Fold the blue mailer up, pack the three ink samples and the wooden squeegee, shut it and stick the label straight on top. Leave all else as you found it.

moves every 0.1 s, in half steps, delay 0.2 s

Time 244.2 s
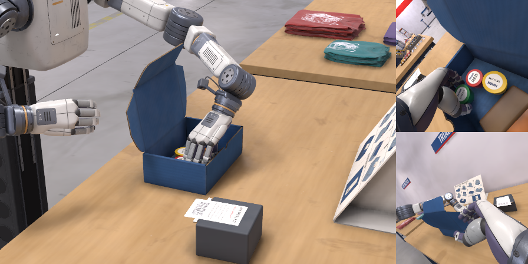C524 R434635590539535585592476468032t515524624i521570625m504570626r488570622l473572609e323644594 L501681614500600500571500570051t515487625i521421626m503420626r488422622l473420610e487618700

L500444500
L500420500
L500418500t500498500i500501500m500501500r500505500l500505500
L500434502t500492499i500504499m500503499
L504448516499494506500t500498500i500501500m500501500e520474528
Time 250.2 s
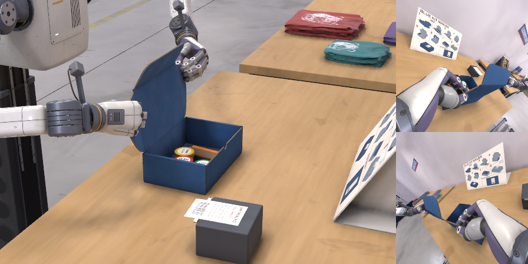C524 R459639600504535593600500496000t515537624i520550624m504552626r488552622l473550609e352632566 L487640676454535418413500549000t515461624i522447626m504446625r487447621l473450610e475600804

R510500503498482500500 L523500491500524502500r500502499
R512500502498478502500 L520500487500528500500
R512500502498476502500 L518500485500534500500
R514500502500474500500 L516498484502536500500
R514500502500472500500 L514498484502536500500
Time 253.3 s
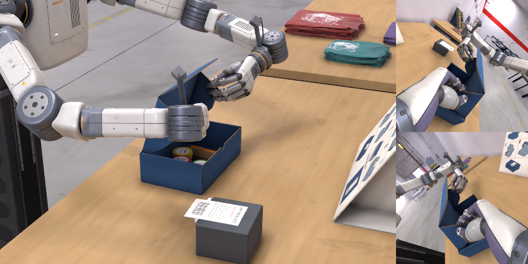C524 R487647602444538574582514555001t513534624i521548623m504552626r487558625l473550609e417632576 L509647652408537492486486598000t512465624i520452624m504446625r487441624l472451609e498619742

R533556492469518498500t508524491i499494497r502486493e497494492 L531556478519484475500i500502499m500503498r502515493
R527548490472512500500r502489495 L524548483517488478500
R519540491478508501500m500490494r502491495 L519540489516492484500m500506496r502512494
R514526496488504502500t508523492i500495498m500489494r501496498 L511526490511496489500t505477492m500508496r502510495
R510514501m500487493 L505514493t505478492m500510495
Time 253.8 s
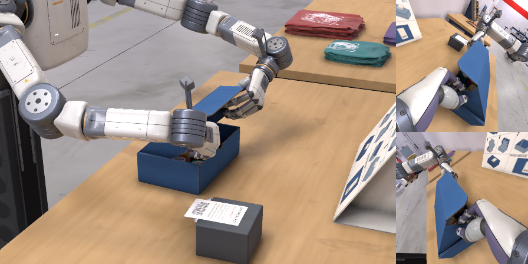C524 R493658599450551570587524544002t513535624i520548623m504557628r488547619l473550609e418630576 L516658649414551490475477594002t514464624i521451624m504443627r487444623l472451609e499618737

R506506503 Lt505479492
hold
hold
R500504502t511521493 Lt505482494m501510495r501507497
R498504498498504498500 Lt502492498i500501499m501504498r501503499
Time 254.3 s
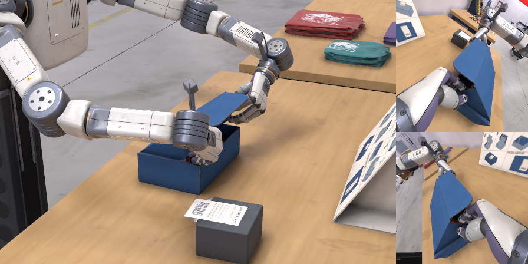C524 R493659598450552569587525543001t512536624i521547623m502557628r488550620l473550609e419630576 L517660649415553491474475593002t513463624i521451625m503442627r487444622l473451609e499618737

R496504497 Lt500501500i500499500m500499500r500499500l500499500
R496502497t511520493m502486492 L501498492t500503500i500497500m499497500r500497500l500497500
L517496492499492494500t501504500i500495501m499495500r500496500l500495500
L537492491496484488500t502507500i500489501m500493499r500495500l501488500
L548490498494480487500t503505500i500490501m501496499r500493500l500487500
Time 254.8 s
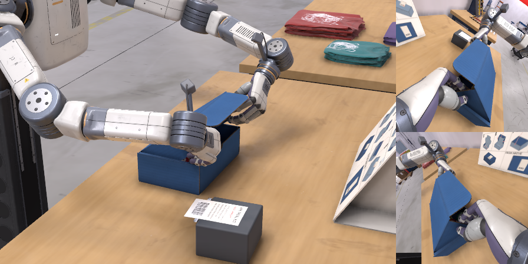C524 R493659597451553569587525542001t513537624i521549624m502557628r488550620l473550609e418630575 L518660648416553490473475593010t512468625i521448625m503439627r487442622l473448609e499618736

R500502502498502500500 L545492504494482489500t502503499m501499498r500496499l500492500
Rt510518493i499493496m503485491 L536494513497488492500t501498500i500497500m500502499l500495500
L525494521497492494500t500502500i500493500m500496500r500494500l500492500
L521488540t500515500i500482500m500485500r500483500l499482500e506488531
Rt510518494m499484492 L518480558499498496500t500525500i500475500m500475500r501476500l499475499e505482552
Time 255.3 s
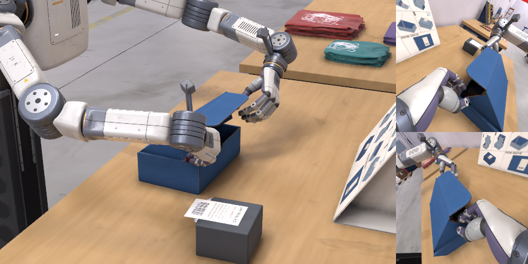C524 R492660597451553569587525542001t514538624i521550624m506557628r488550620l473550609e417630575 L528658650423560477459482589024t515473624i521434625m504433626r487433622l473432609e499617741

L499468569500498488500i500480500l500481499
L473464568501492478500r500489500
Ri500493497m502486492 L451464553499486466500l501498499
L438468534498482458500t500501500l500499500
L432472521496480456500
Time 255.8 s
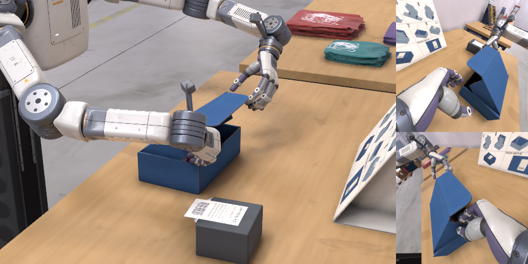C524 R493659597451553570587525542001t513537624i521549623m502557628r488550620l473550609e417630575 L525652664434570473451488587070t515496624i521411626m504411625r487410622l472409609e497611764

L436476517496480458500l501500500e471446587
Rm502485491 L438478516497482460500l501500500e474444566
L440480516497484460500e475450556
L441486510497484464500e479478539
L444492503498484466500e483514524
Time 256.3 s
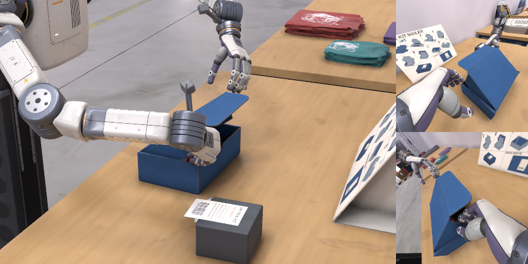C524 R492659597451553570587525542001t513537624i521549624m502557628r488550620l473550609e417630575 L511646669470588463437511577071t515496624i521411626m504410625r487410622l473408608e490599785

L449496497496484466500e486544514
L451500492497484464500e490564501
L443512477497482460500e498592472
L436524462496480454500e500624439
L433532450495476450500e498644409
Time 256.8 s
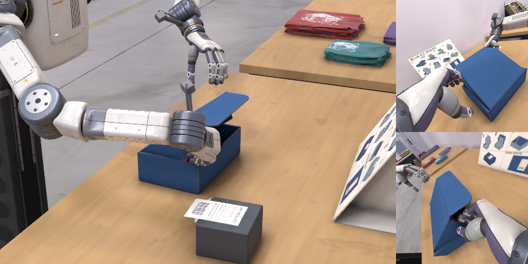C524 R492659597451553569587525542001t513538624i521549624m502557628r488550620l473550609e417630575 L498646667504591459434533567071t515496624i521411626m504410625r487410622l473408608e487610787

L430536445495474446500
L425542439495474446500
L423548434495472444500
L421548434497472444500e443612356
L435536448498478454500e449574388
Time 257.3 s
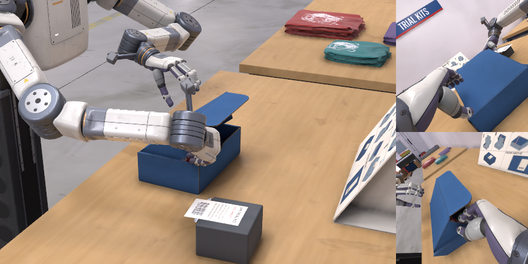C524 R492659597451553569587525542001t513537624i521549624m502557628r488550620l473550609e417630575 L482655654551577461442564551071t515496624i521411626m504410625r487410622l473408608e482645759

Rm502484491 L457522465498486468500e464540428
L482512482498494484500
L495506495499498494500
hold
hold
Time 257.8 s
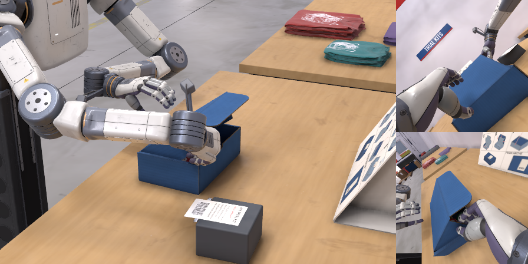C524 R492659597451553570587525542001t513537624i521549624m501557628r488550620l473550609e418630575 L473660646572561467454578543071t515496624i521411626m504410625r487410622l473408608e474656742

hold
L514508496500502502500
Rt509514495i499495498m503487494 L525518491
Rt503505499i500498499m501496498 L539528487503502504500
Rt500499500i500501500m500501500r500501500l500501500 L543532486503502504500
Rt500497500i500503500m499503500r500503500l500504500 L535524489e513488506
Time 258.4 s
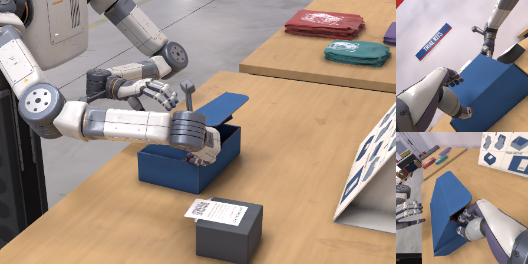C524 R492659597451553570587525542002t513537624i521549624m502558628r488550620l473550609e418630575 L477663644571562467454577545071t515496624i521411626m504410625r487410622l473408608e475655743

R504502497t501495500i500505500m499505499r500506500l499505500 L521516491
R514498486497508494500t502492500i500511501m500508498r500511501l499510500 L509506495
R527492474495516491500t502493500m502507497r500510501
R530490466494520489500t501498500i500507501m502502498l500508500
R525492462494518489500t501501500m502498499r500503501l500506500
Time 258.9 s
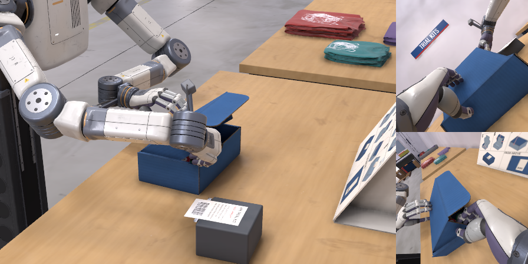C524 R495659595457556571590523537019t514529624i521559625m502566626r488560621l472560609e417630575 L482667643570563467453576545071t515496624i521411626m504410625r487410622l473408608e477654744

R511496464497512492500m501497500
R499496466497506496500t500494500i500508500m501505500r499508500l500509500
R484488458498500498500t500489500i500513500m500511500r500510500l500513500
R473476447497494496500r500511500
R471460451493482491500m500505500 Lm501500500
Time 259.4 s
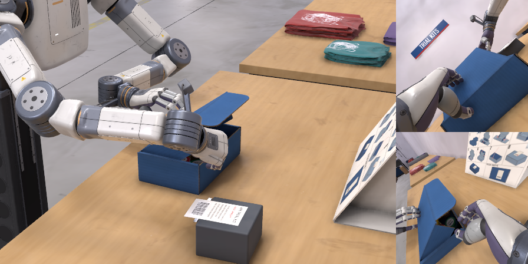C524 R498657586466560572594519528030t515524624i522569625m504570625r487569621l472572609e416627573 L482667643570563467453576545071t515496624i521411626m504410625r487410622l473408608e477654744

R484450470485470482500
R506444497476458471500
R524444517471452462500
R534444528466450458500
R537446537468452458500 Lm499500500
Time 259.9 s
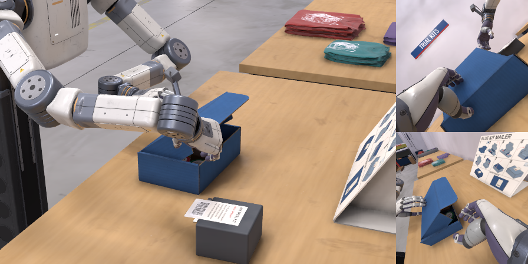C524 R496646579463577552586507551042t515519624i522575625m504575625r488576622l472578609e421618572 L482667643570563467453576545071t515496624i521411626m505410625r487410622l473408608e477654744

R540454561471456462500e524476511
R544466587475462465500
R549474611478466469500
R553478624480468470500
R551482626480470474500
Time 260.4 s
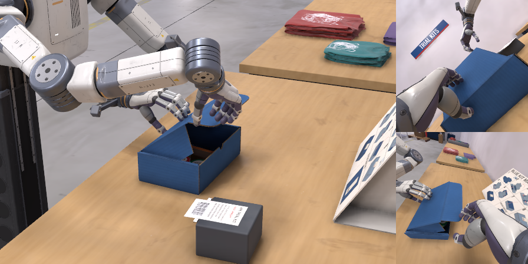C524 R506637592476595522565498576042t515519624i522575625m504575625r488576622l472578609e428614576 L482667643570563467453576545071t515496624i521411626m504410625r487410622l473408608e477654744

R548490617483472476500
R536506590487480480500
R524524559490486487500
R512530527
R505526507500498498500
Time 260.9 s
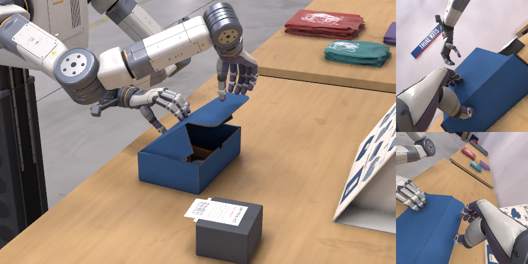C524 R518635619494600503545500589042t515519624i522575625m504575625r488576622l472578609e437615586 L482667643570563467453576545071t515496624i521411626m504410625r487410622l473408608e477654744

R500516500
hold
hold
hold
R502512500
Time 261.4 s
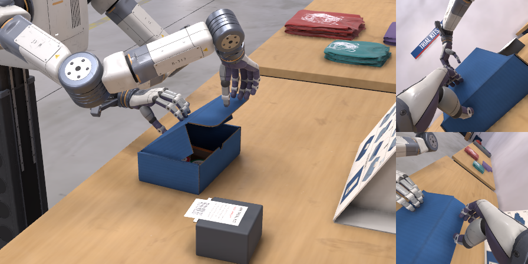C524 R518640621495600502543500590042t515519624i522575625m504575625r488576622l472578609e437616587 L482667643570563467453576545071t515496624i521411626m504410625r487410622l473408608e477654744

R504524497500498502500
R506532497
R506532499502498502500
R502530500503500504500
R500526500503500504500e498504500
R498522500501500504500i499501501
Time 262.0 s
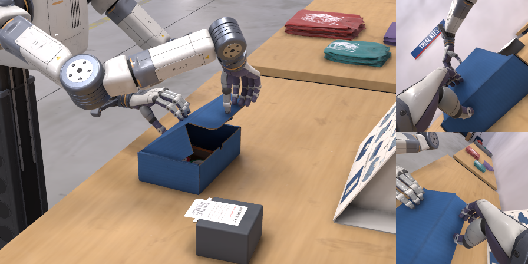C524 R519646621493600503542500591041t515519624i521574625m504575625r488576622l472578609e438619588 L482667643570563467453576545071t515496624i521411626m504410625r487410622l473408608e477654744

R496522501501500504500
R492524503503500506500
R491526505503500508500
R489526506503500508500
R487524506503500508500i501501500
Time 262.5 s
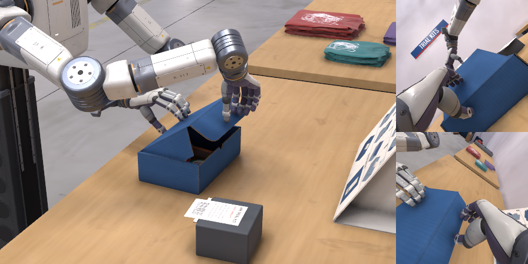C524 R518652622489599505543500590042t515518624i520575626m504575625r488576622l472578609e437620589 L482667643570563467453576545071t515497624i521411626m504410625r487410622l473408608e477654744

R485522508503498508500
R481522509503498508500i502501500 Lt500499500
R477522511503498506500
R477520511503500506500
R485512506
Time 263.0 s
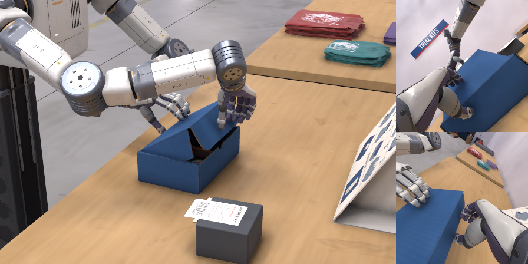C524 R515656623484598508542500591042t515518624i520575625m504575625r488576622l472578609e436624589 L482667643570563467453576545072t515497624i521411626m504410625r487410622l473408608e477654744

hold
Lt499498500
R498502502
hold
R500510502501498504500i502500500 L502502498503500508500t499497500
R504524501503496510500 L503504496511498521500
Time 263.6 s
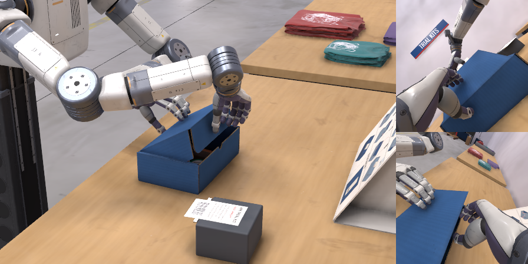C524 R512658624482598509543499590042t515518624i521576625m504575625r488576622l472578609e434625588 L482667643570563467453576545072t515497624i521411626m504410625r487410622l473408608e477654744

R508532499504496512500 L507504493514496530500
R510532497504498512500 L511506492517498534500
R512520496503498508500 L511508494514500526500t501500500e511490492
R515504494 L508508497508500515500t501501500
R518486483i500501500 L506510499505500507500
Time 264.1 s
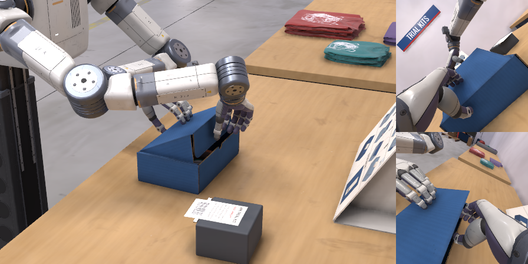C524 R514665624474596512541500591042t515518624i522575625m504575625r488576622l472578609e439624594 L483667642555580475438559551069t514495624i520411626m503411625r487410622l473408608e477653742

R518470469 L506510497505500507500t500501500
R505456447500500500500 L506508497505500509500i501499500m501500501
R484446423i499499500 L506506497505500509500t500501500
R464444408500504498500 L508508497506500511500
R455446401501508494500 L508510497508500515500
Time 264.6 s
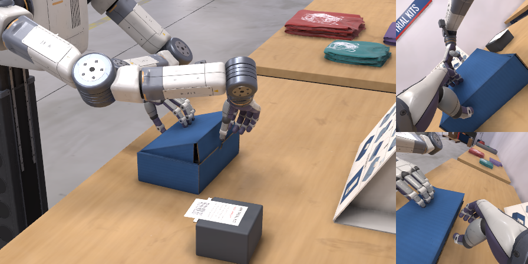C524 R516658617474596512541500591042t515518624i522576625m504575625r488576622l472578609e441618592 L483668642550583477435554553070t515495624i521410626m504410625r487410622l473408608e478652741

R453460405502518486500e420510418 L510510497510500517500
R454482415505534475500e393532411 L508510497511500519500
R456500423506546467500 L510510497509498519500m500498501
R456510427507554461500 L508510497509498519500i500501500
R459512431507556459500 L506510497508500515500
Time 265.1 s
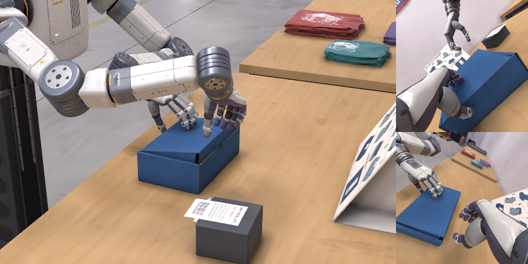C524 R505649594489598517556492583042t515518624i521575625m504575625r488576622l472578609e418623572 L484669641539590482429542556070t515496624i521410626m504411625r487410622l473408608e479651740

R459514433507558459500 Lm500498500
R459516437505558459500
R459518435504558457500 L502504500
R461516437504558455500t500505500i500495500m500495500r500495500l500494500
R461518437506558457500 Li499500500
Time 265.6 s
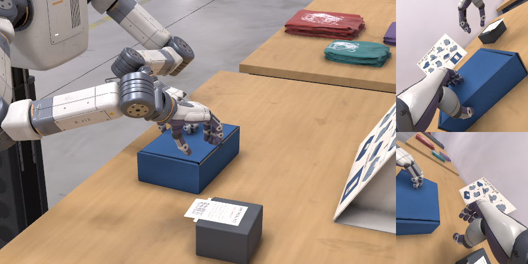C524 R496652577532593516581464546042t515518624i521575625m504575625r488576622l472578609e380634564 L484670641532594485425534557071t515496624i521410626m504409625r487410622l473408608e479651739

R463518436506558457500i500495500m500495500r500495500l500494500
R466518438506558457500t500503500i500496500m500496500r500496500l500497500e415548546
R466516444504556457500t500503500e448606592 Lm500501500
R466520444505554459500m500499500e478644636
R471520447504548467500t501509498i500495499m500498499e503632641
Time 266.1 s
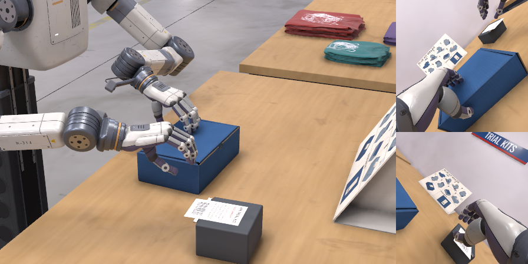C524 R488655559570571492571430500029t515524624i521568625m504568625r488568622l472571609e356645573 L484671641532594485425534557071t515496624i521410626m504409625r487410622l473408608e479651739

R479518460503536477500t500502500i500499500m500499500
R489512477502522486500t500507499i500496500m500498500
Rt499497501i500503501m500501501 Lm499502500
hold
Li501500499
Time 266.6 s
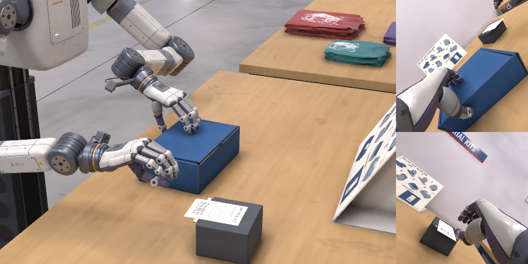C524 R483657550578557474554418482020t515531623i521564625m504566625r488568622l472570609e357664595 L484671641532594485425535557071t515496624i521410626m504409625r487410622l473408608e479651739

Ri500501500
Li501500500m500502500
hold
R504508499
R508518497 L500504500503500504500i499500500
R516532496 L500504500503500506500m500503500
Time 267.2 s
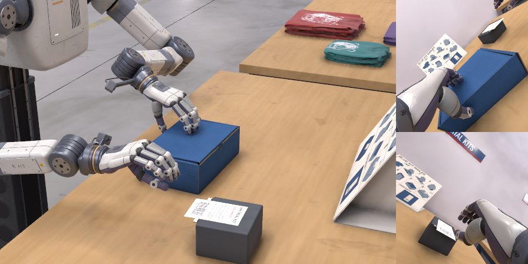C524 R483657550578557474554418481026t515527624i521567626m504568626r488568622l472570609e357664595 L484671641532594485425535557071t515496624i522410625m504410625r487410622l473408608e479651739

R525546493 L502504500503500506500
R531554492 L502506500503500506500
R533552490 L502506500503502506500
R535538489 L500506500503502506500
R537522487 L500504502503500504500i500501501
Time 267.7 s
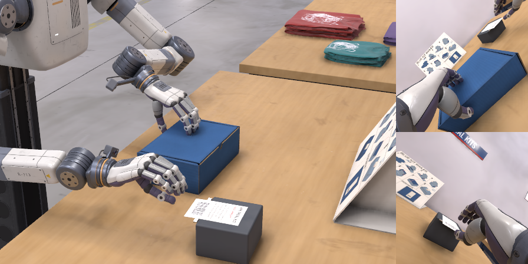C524 R488667548578557474554418481026t515527624i521567626m504568626r488568622l472570609e361662591 L484671641529595487424531558071t515496624i521410625m504410625r487410622l473408608e480651739

R535508489 Lm501504501
R527502490
R518500496
R508500497
Lm500504500
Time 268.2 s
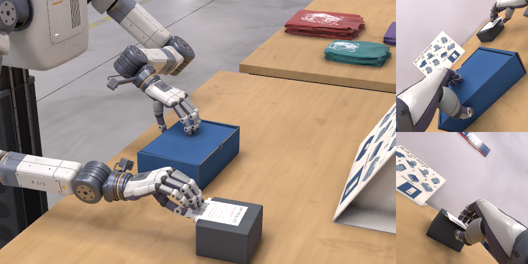C524 R496671546578557474554418481026t515527624i521567626m504568626r488568622l472570609e368661588 L485671641528595487424530558071t515496624i521410626m504410626r487410622l473408608e480650739

Li501500499
Rt500505500i500494500m500495500r500495500l500495500
hold
Ri500494500m500494500r500495500l500495500
Rt500504500i500494500m500494500r500495500l500495500 Li499500500
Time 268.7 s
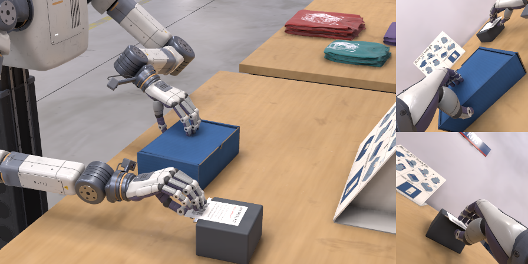C524 R497671545578557474554418481018t515530624i521563626m504564626r488564622l472567609e369661588 L485671641528595487424530558071t515496624i522410625m504410625r487410622l473408608e480650739

Rt500504500i500494500m500494500r500495500
Rt500504500i500493499m500494499r500495500l500496500
Rt500504500i500493499m500494499r500495500l500496500 Lm500505500
Rt500504500i500499500m500495500r500495500l500496500
Rt500505500m500501500r500495500l500496500
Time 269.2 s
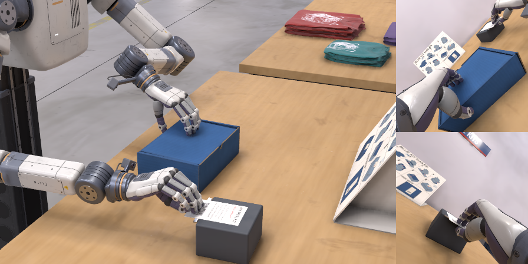C524 R497671545578557474554418481005t515535624i521555626m504556625r488557622l472560609e369661588 L485671641528595487424530558071t515496624i521410625m504410625r487410622l473408608e480650739

R500504500500500502500t500503499i500497499m500499499r500493500l500492500
Rt501506498i500494498m500497498
R502502500r500498499
Rt501507498r500497499l501497500
Lm500505499
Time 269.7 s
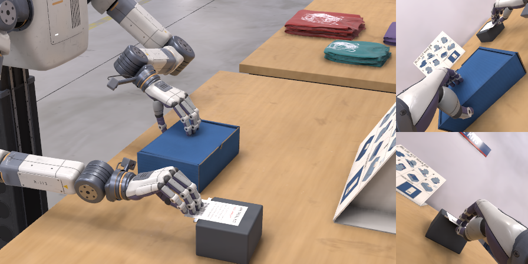C524 R497671545578557473554418482003t515536625i521554626m504555625r487552623l472551609e369661588 L485671641528595487424530558071t515496624i521410625m504410625r487410622l473408608e480650739

hold
Rr501497498
hold
L500504500t500493500i500507500m500509500r500506500l500505501
R500500500 L500500500t500487500i500513500m500513500r500512500l500511501
R498494500 L500494500t500488500i500513500r500512500l499513501
R496482503 L500482500t500501500i500513500m500512500r500512500l499511500e509488493
R492470503 L502470500i500512500m500512500r500512500l500511500
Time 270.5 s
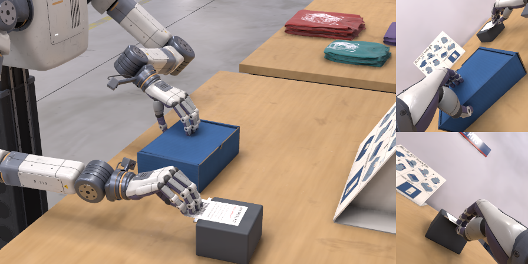C524 R497670545578557473554418482001t515538624i521554625m504554625r488551622l473550609e368661588 L485670641528595487424530558060t515491624i521416625m504416625r487418622l473417609e480650739

R485450506t500503499r500498499 L510458499503500504500i500512500m500511500r500513500l500511500
R479434509r500501500 L516456500503502510500i500511500m500511500r500513500l500511500
R479422511m500499500 L530456500506502513500t500499500i500508500m500508500r500503500l500503500
R480422515 L542460500511502519500t500492500i500500499m500499500r500501500l500502500
R481432539500502500500 L557466501513502524500t500494500i500504500m500504500r500502500l500504500
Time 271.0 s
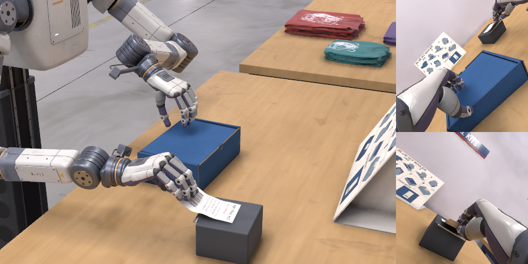C524 R493659547577558474554418481000t515540624i521552625m504554625r488550621l473550609e367664593 L487662641523597489423525559043t515493624i521435625m504435625r487437622l472434610e484646737

R485448567m500498499 L565472501514504528500t500485500m500505500
R493470600500504500500 L565480503514504528500t500485500i500503501m500505500e526462497
R498486625500504500500 L563482502512504529500t500485500i500502500m500502500e525462493
R502494639500506500500e514538623 L555486501509504525500t500490500
R503496641e495520600 L542488500509502519500t500496499i500503499m500502500
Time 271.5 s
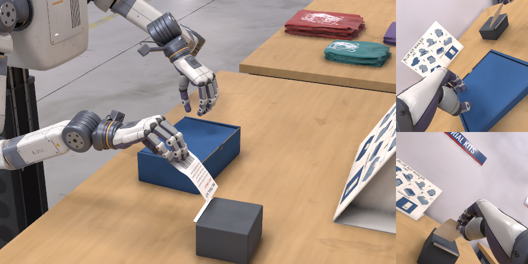C524 R490646563577558472554418480000t515540624i521552625m504553625r488551621l473550609e373674614 L500655642501600500422501563021t515476625i521439626m504440625r487439622l472438610e490636735

R501494641500504500500e488512590 L528490500506502511500t500495500i500501500m500501500
R498496639500504500500e488508590 L516494500505500507500t500497499i500502500
R501496641500506500500e486504591 L510498501503500504500t500494499i500502500m500501500
R503496641e485498587 Lt500498500i500499500m500499500
R502494635498504500500e486494578
